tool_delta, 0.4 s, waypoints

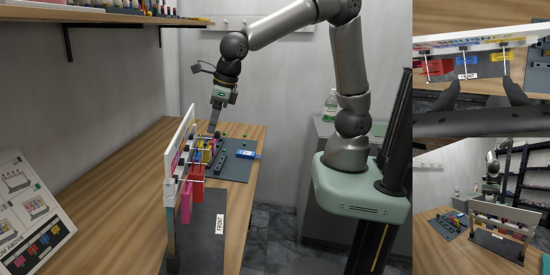R 21 266 747, -24 97 1, 10 1 99, 72. Base. Camera 573, 0 38 92, 100 -1 0

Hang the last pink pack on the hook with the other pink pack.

R506643543499498506500 B500500500
